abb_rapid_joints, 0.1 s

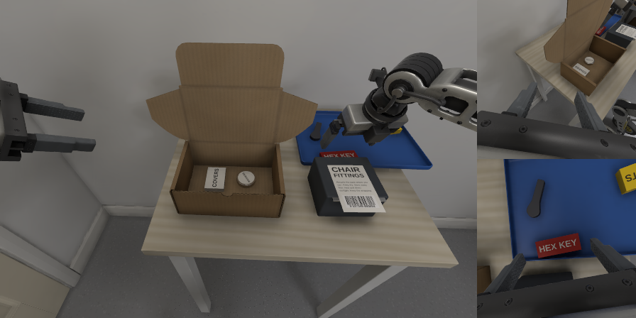R joints 76 51 -79 96 -111 74 38, 538 -248 71, 34 4 -94, 13 -99 0, 110. L joints 4 53 23 128 -92 83 -31, 402 275 203, 55 -56 -62, -80 -57 -21, 64. Torso joints 341. Base. Head 2 46. Camera 120 3 435, 69 3 -72, 4 -100 0
T_ROB_R: MoveAbsJ [75.6,51.2,-79.3,95.9,-111.2,74.4,38.1], vmax, fine, tool0;
T_ROB_R: g_MoveTo 110.0;
T_ROB_L: MoveAbsJ [4.1,52.6,23.5,128.3,-92.4,82.7,-30.6], vmax, fine, tool0;
T_ROB_L: g_MoveTo 64.1;
Set_torso [341.2];
Set_base [0.0,0.0,0.0];
Set_head [2.2,46.2];

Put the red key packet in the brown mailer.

T_ROB_R: MoveAbsJ [74.6,50.5,-79.7,94.9,-112.0,73.3,38.0], vmax, fine, tool0;
T_ROB_L: MoveAbsJ [4.1,52.6,23.4,128.3,-92.4,82.7,-30.6], vmax, fine, tool0;
Set_base [0.1,0.0,0.0];
